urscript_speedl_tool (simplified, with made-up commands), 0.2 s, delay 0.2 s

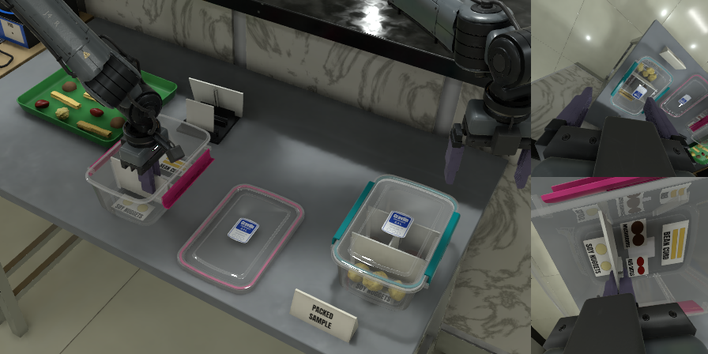R -225 928 963, 0 100 0, 49 -1 87, 6. L 335 678 728, 0 100 0, -100 0 8, 94. Base. Camera 1778, 0 69 73, 100 -1 0

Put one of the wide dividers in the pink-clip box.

right: speedl(in_tool([0.000, 0.000, 0.000, 0.00, 0.01, 0.00]), a=5)
right: rq_move(200)
left: speedl(in_tool([0.000, 0.000, 0.000, 0.00, 0.00, 0.00]), a=5)
left: rq_move(0)
set_base([0.000, 0.000, 0.00])
